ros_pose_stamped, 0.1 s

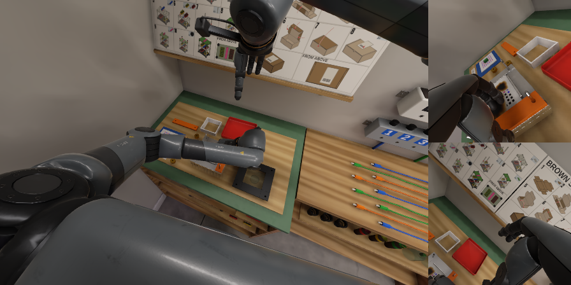R 503 49 454, 0 0 -100, 100 0 0, 96, tips 17 -13 122, 29 106 123, 6 107 125, -18 107 121. L 479 71 79, 0 0 -100, -15 -99 0, 48, tips 17 -14 124, 26 -79 125, 6 -79 125, -13 -40 66. Base. Head 16 56. Camera 118 19 711, 54 15 -83, 28 -96 0
right_pose: {position: {x: 0.5025, y: 0.0491, z: 0.4535}, orientation: {x: 0.707, y: 0.707, z: 0.000, w: 0.000}}
right_gripper: {position: 0.0960}
right_thumb: {thumb_x: 0.0168, thumb_y: -0.0127, thumb_z: 0.1219}
right_index: {index_x: 0.0291, index_y: 0.1060, index_z: 0.1235}
right_middle: {middle_x: 0.0056, middle_y: 0.1070, middle_z: 0.1246}
right_ring: {ring_x: -0.0180, ring_y: 0.1068, ring_z: 0.1211}
left_pose: {position: {x: 0.4794, y: 0.0706, z: 0.0794}, orientation: {x: 0.997, y: -0.075, z: 0.000, w: 0.001}}
left_gripper: {position: 0.0483}
left_thumb: {thumb_x: 0.0168, thumb_y: -0.0140, thumb_z: 0.1238}
left_index: {index_x: 0.0265, index_y: -0.0790, index_z: 0.1248}
left_middle: {middle_x: 0.0056, middle_y: -0.0786, middle_z: 0.1250}
left_ring: {ring_x: -0.0131, ring_y: -0.0402, ring_z: 0.0665}
base: {forward: 0.0000, left: 0.0000, turn_left: 0.000}
head: {pan: 0.279, tilt: 0.977}

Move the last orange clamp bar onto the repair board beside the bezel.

right_pose: {position: {x: 0.5027, y: 0.0491, z: 0.4534}, orientation: {x: 0.707, y: 0.707, z: 0.000, w: 0.000}}
left_pose: {position: {x: 0.4804, y: 0.0695, z: 0.0758}, orientation: {x: 0.997, y: -0.075, z: -0.003, w: 0.002}}
left_gripper: {position: 0.0484}
left_thumb: {thumb_x: 0.0170, thumb_y: -0.0147, thumb_z: 0.1239}
left_index: {index_x: 0.0266, index_y: -0.0785, index_z: 0.1248}
left_middle: {middle_x: 0.0056, middle_y: -0.0787, middle_z: 0.1250}
left_ring: {ring_x: -0.0132, ring_y: -0.0404, ring_z: 0.0663}
base: {forward: -0.0001, left: 0.0000, turn_left: 0.000}
